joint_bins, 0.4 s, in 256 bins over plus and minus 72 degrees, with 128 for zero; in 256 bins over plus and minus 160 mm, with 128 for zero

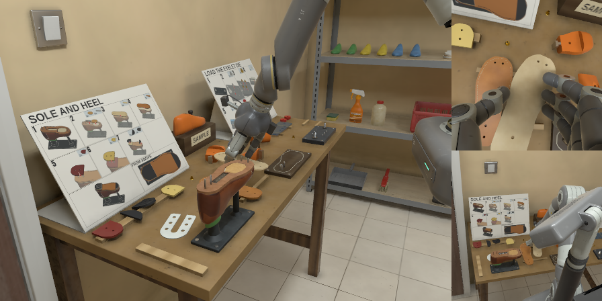R joints 26 32 7 124 58 -8 22, 589 -204 89, 43 -21 -88, -16 -98 15, 51, tips 0 -40 176, 30 34 177, 0 34 178, -30 39 178. Torso joints 780. Base. Camera 327 727 471, 28 -89 -36, -96 -29 -2

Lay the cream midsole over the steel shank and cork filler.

108 126 108 127 142 135 124 60 128 128 128 128 128 128 128 128 128 128 128 128 128 128 128 128
